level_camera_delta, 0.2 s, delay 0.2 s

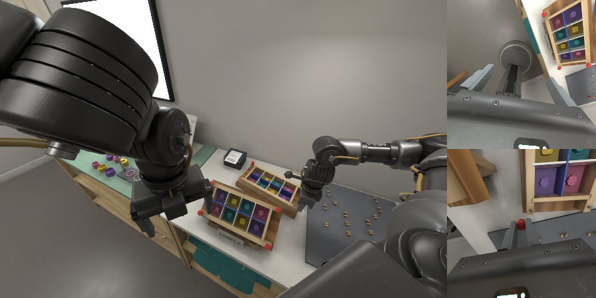R 322 572 356, 0 100 -1, 47 0 88, 18. L -90 308 164, 0 100 0, 91 0 40, 110. Base. Camera 1548, 0 60 80, 100 0 0

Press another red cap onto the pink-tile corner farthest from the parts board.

R437478576500500500482 L500500500 B500500500
